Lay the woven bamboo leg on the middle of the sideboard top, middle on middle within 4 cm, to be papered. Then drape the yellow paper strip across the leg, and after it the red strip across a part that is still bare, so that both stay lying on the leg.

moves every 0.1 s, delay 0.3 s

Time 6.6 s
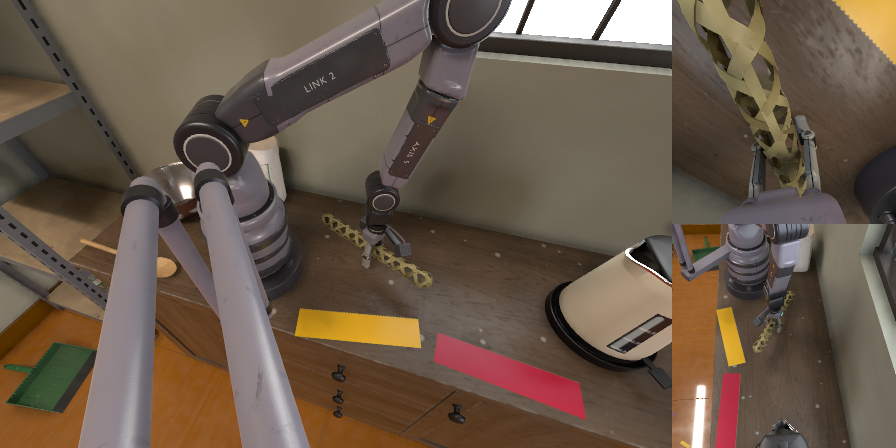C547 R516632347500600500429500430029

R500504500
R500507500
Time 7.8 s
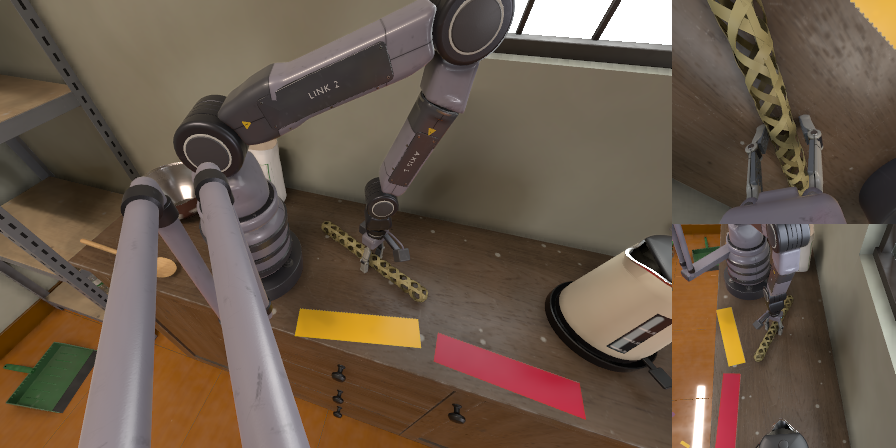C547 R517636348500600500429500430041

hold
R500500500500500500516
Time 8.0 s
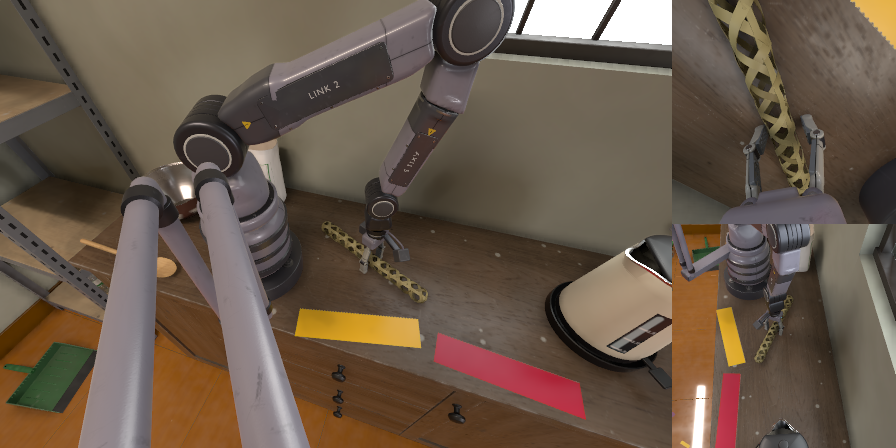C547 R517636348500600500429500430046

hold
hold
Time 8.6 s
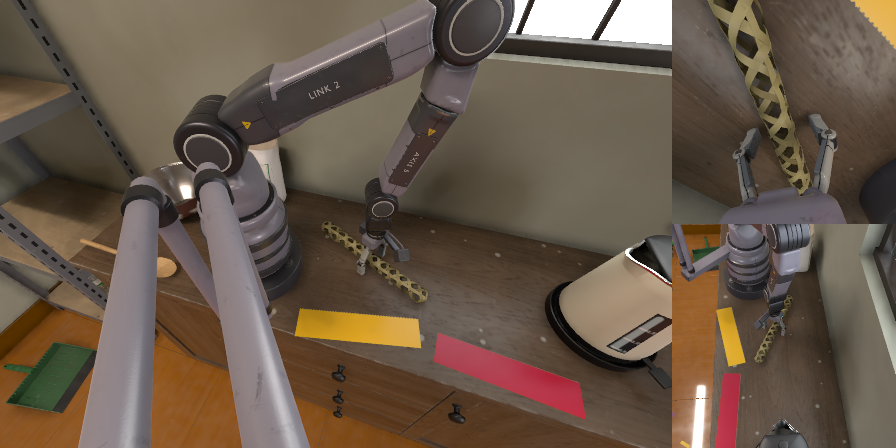C547 R517636348500600500429500430062

R500477499
R500465497500502501500
R501460492500505502495
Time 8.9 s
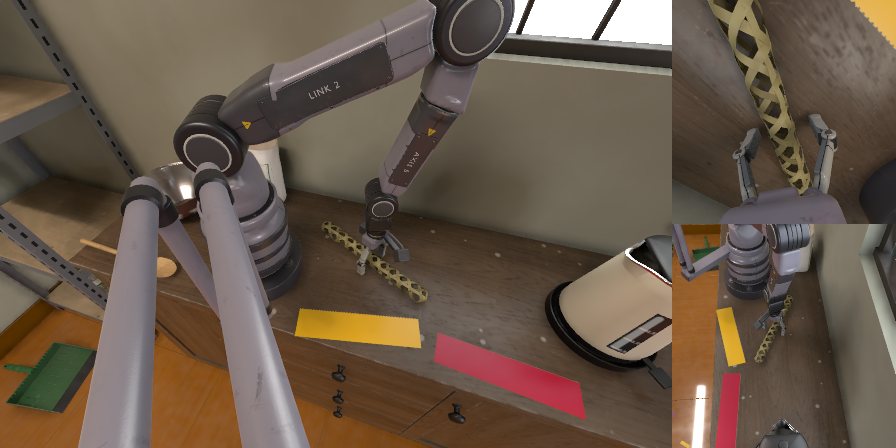C547 R517636348500600500429500430062

R503471482500510501500
R506487473500515499490
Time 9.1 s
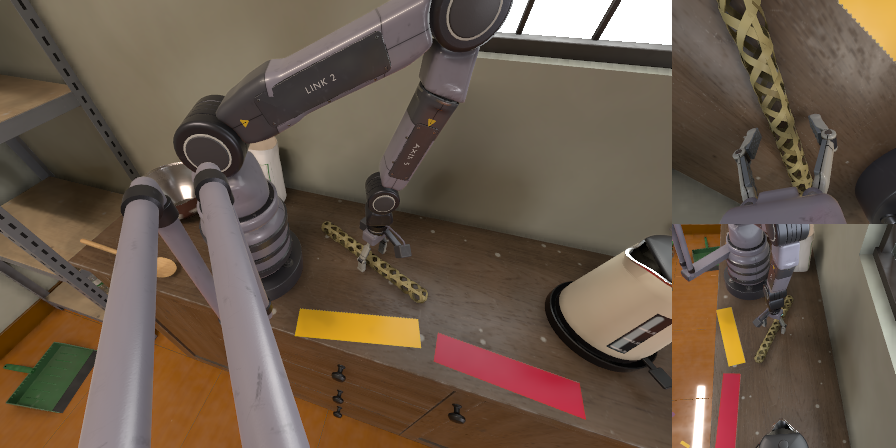C547 R517631347500600500429500430062

R507497469500518499500
R507499469500518499494
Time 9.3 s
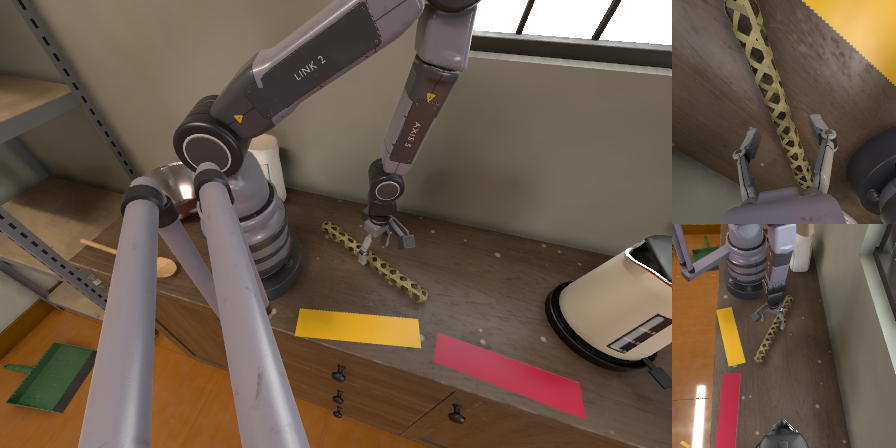C547 R517622346499600500427499432061

R506500469500518500500
R507500468500518500494
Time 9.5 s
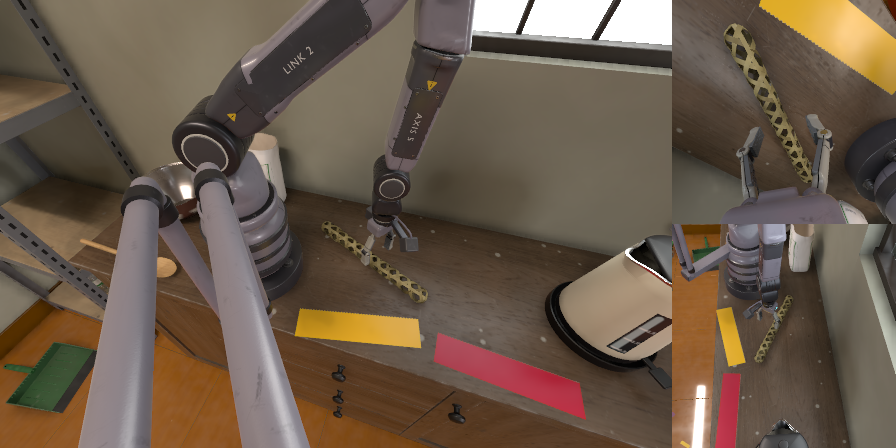C547 R518619340499600500419500441053

R506500468500518500500
R506499469500518500494
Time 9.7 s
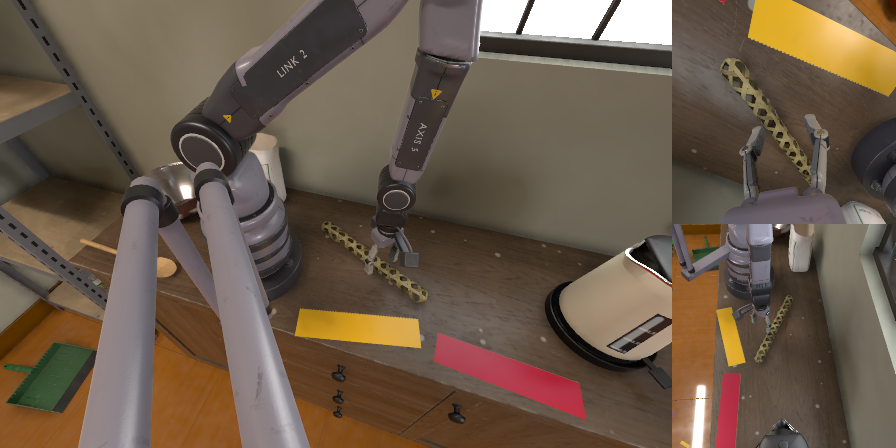C547 R519619333500600500412500452048

R506501470500518500500
R507505470500518500497
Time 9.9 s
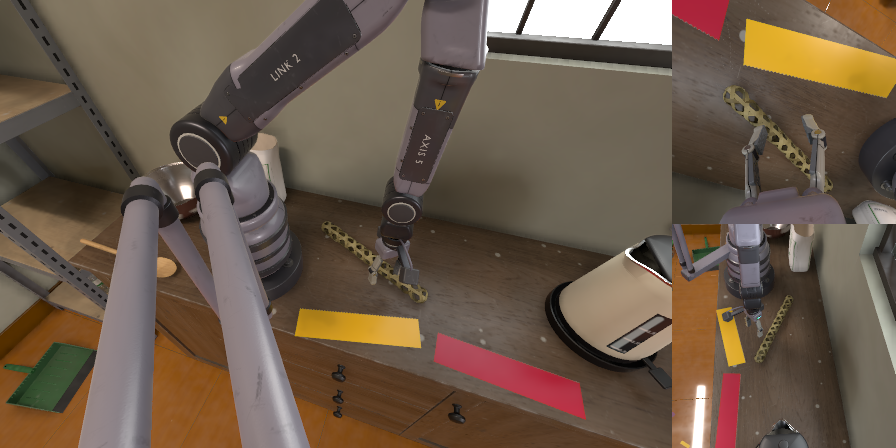C547 R521619326500600500406500465044

R505518474500516500500
R504530480500514500500
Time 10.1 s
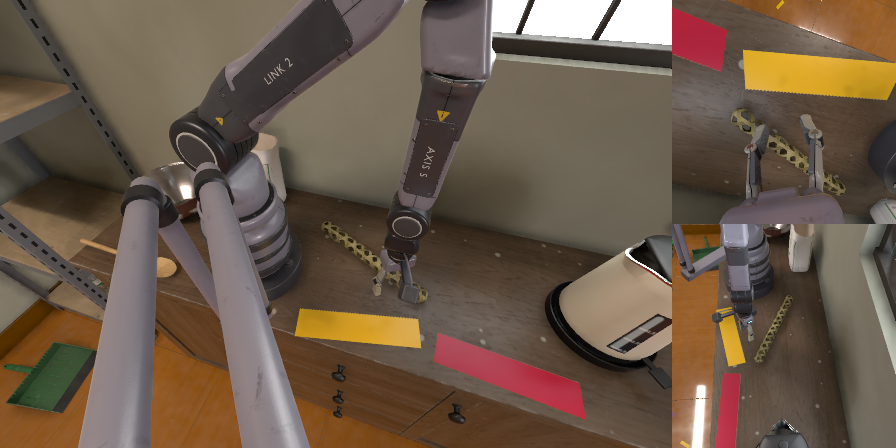C547 R522619319500600500402500478039

R503533487500510499500
R501530492500507499500
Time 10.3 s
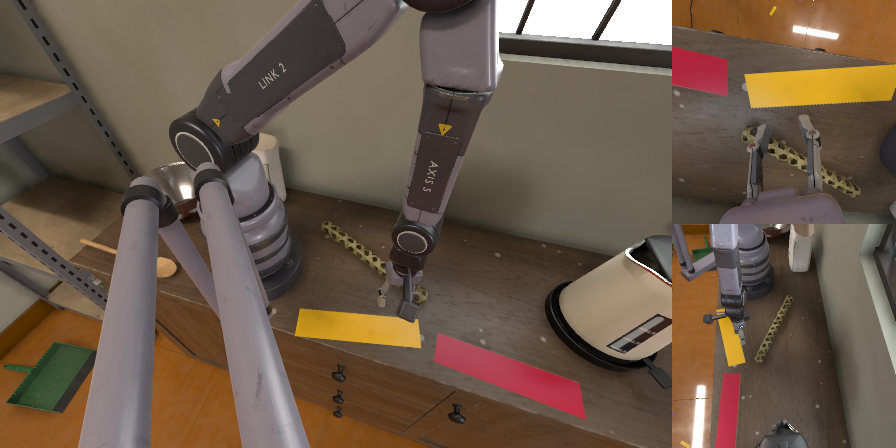C547 R524619313500600500400500492036

R500519496
R500508498
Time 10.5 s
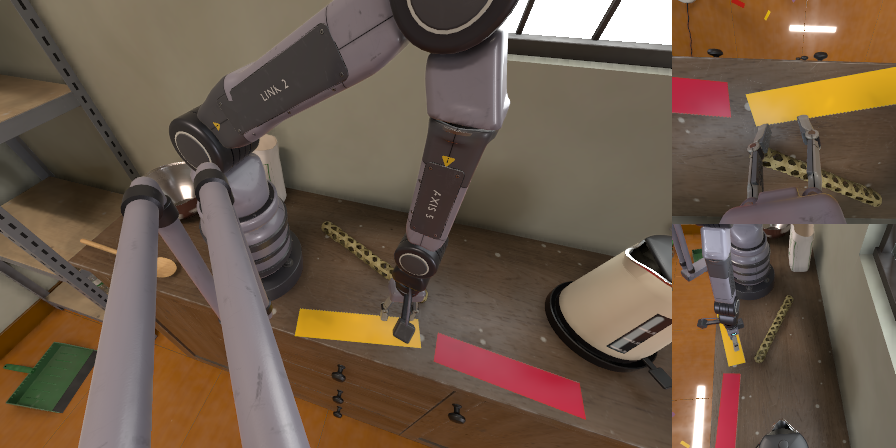C547 R525626308499600500400499503036

hold
R500501500
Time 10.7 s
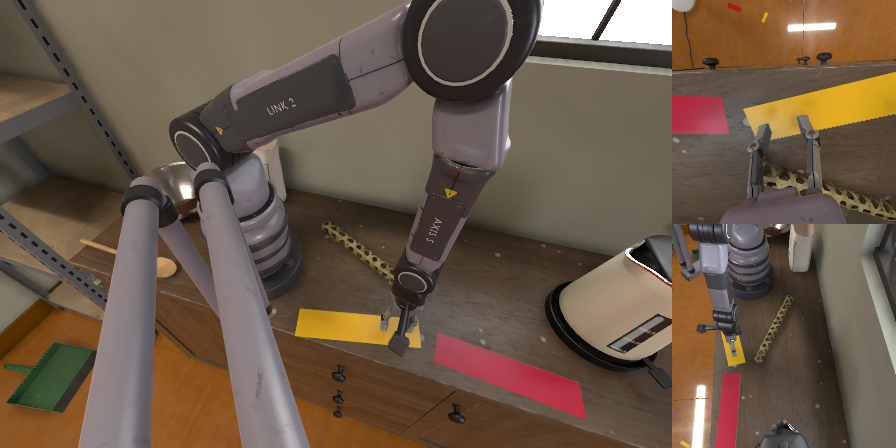C547 R525633306500600500400500509036

hold
hold
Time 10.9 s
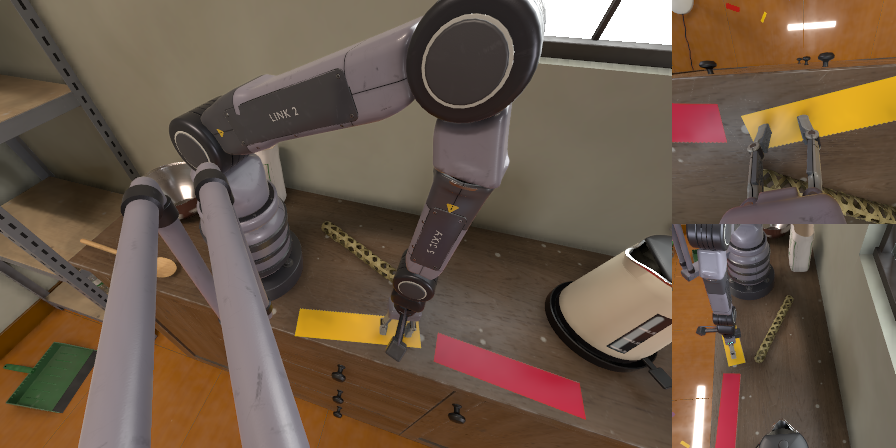C547 R525635306500600500400500509036

hold
R501502501
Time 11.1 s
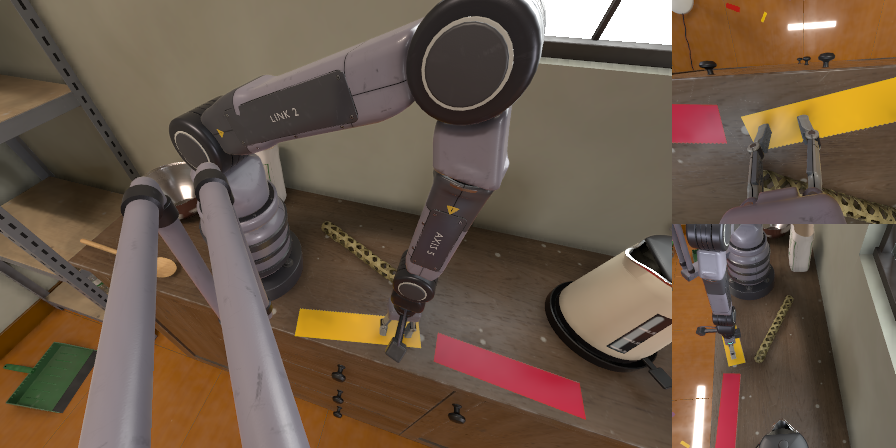C547 R525635306500600500400500509036

R501504501
R500505502
R500506502
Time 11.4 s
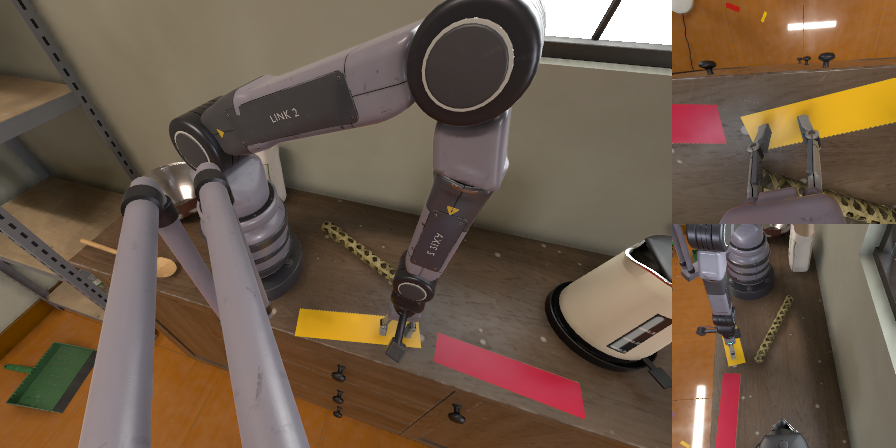C547 R525635306500600500400500509036

hold
hold
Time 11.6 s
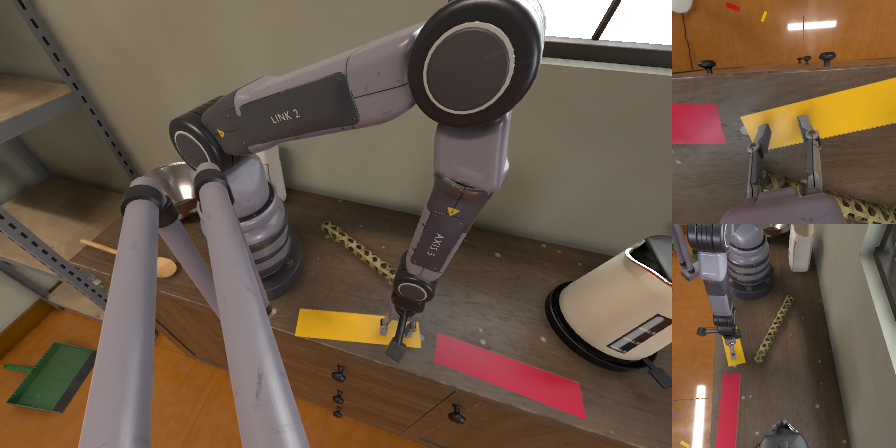C547 R525635306500600501400500509036

R499505501500500500500
R499504501500500501490
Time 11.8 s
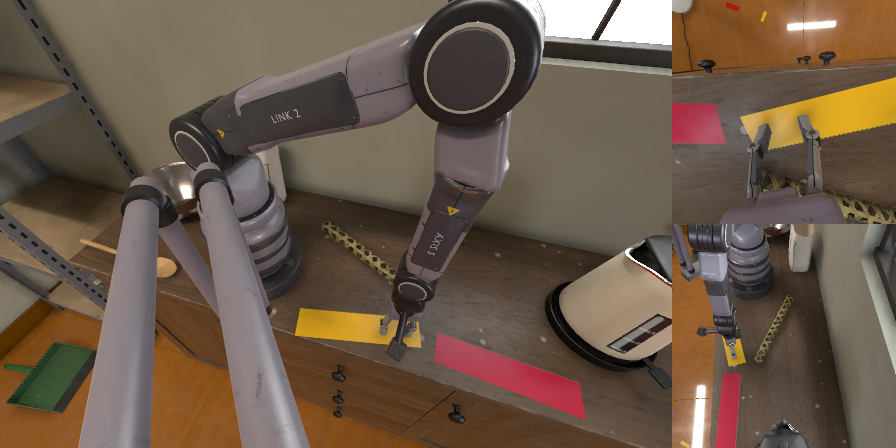C547 R525636306500600500400500509037

R499504501500500500490
R499504501500500500490
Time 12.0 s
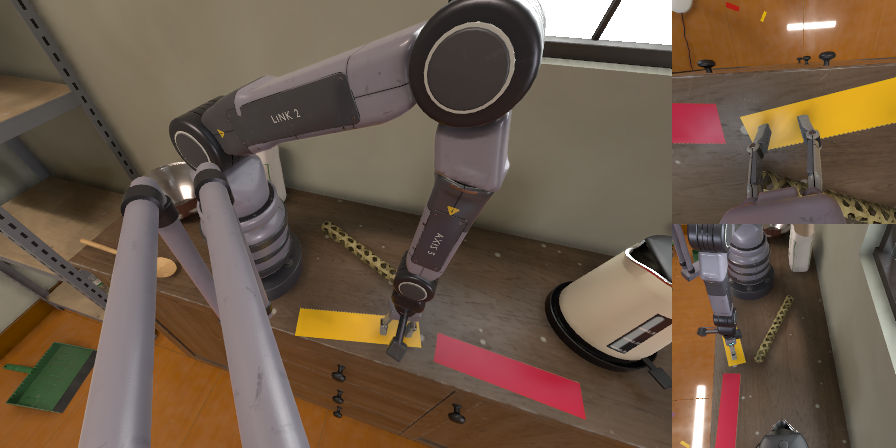C547 R525636306500600500400500509037

R499504501500500500490
R500504500500500500490
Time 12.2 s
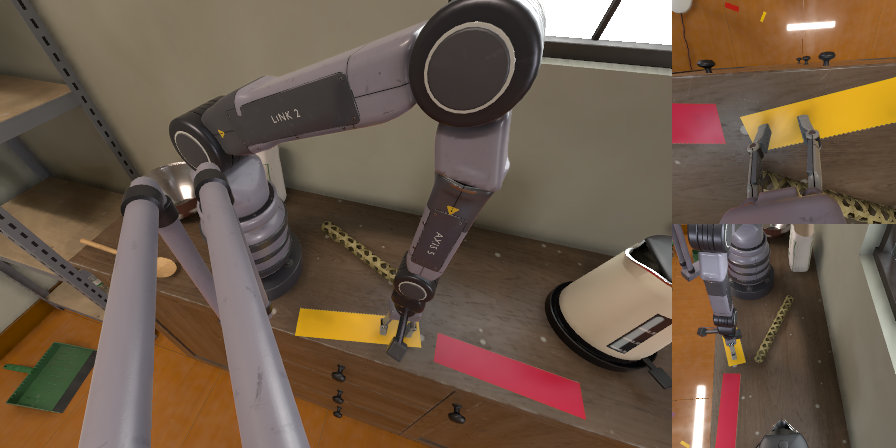C547 R525635306499600500400499509036

R499504500500500500490
R499503500500500500490
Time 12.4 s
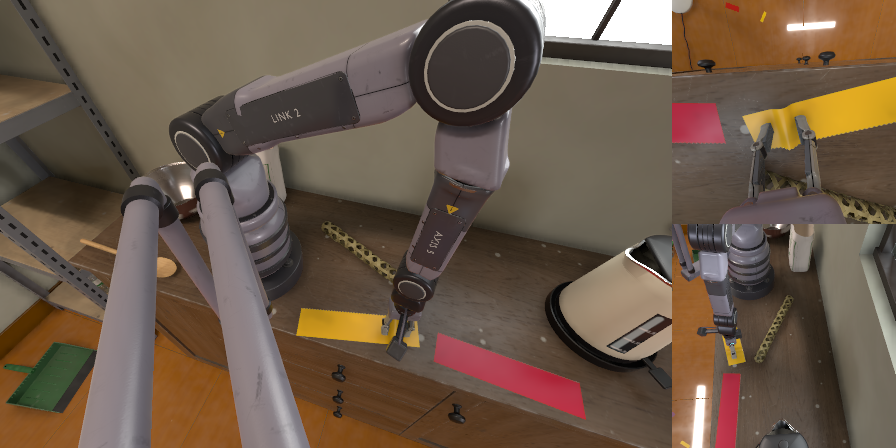C547 R525635306500600500400500509027

R499502500500500501492
R500500500500500500494
